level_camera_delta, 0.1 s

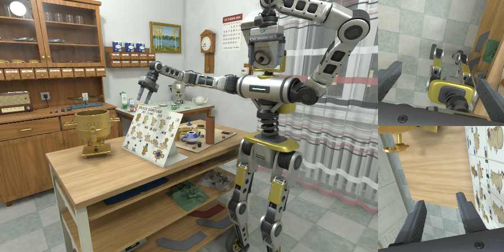R -264 196 1258, -35 87 -36, 61 50 62, 44. L 285 -4 879, 0 100 0, -62 0 78, 110. Base. Camera 524, 0 27 96, 100 1 0

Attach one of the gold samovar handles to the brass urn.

R499501500500500500500 L499500499500500500500 B454500500
